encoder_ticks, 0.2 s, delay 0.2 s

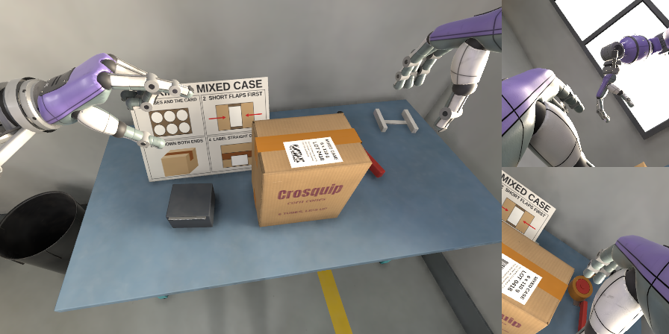R joints 126 74 -90 127 79 -74 45, 437 -233 446, 0 0 -100, 98 19 0, 83, tips 15 -2 124, 21 96 125, 4 96 125, -12 96 122. L joints 120 85 -116 123 12 40 67, 369 129 452, 19 -80 -57, -13 56 -82, 58, tips 15 3 125, 15 -96 126, 7 -44 74, -10 -40 66. Torso joints 489. Base. Head 3 52. Camera 129 4 660, 62 3 -79, 5 -100 0
3485,2885,1021,3496,2944,1211,2565,83,15,-2,124,21,96,125,4,96,125,-12,96,122,3414,3011,724,3452,2182,2505,2816,58,15,3,125,15,-96,126,7,-44,74,-10,-40,66,489,0,0,2048,2083,2639

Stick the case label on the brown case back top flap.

done
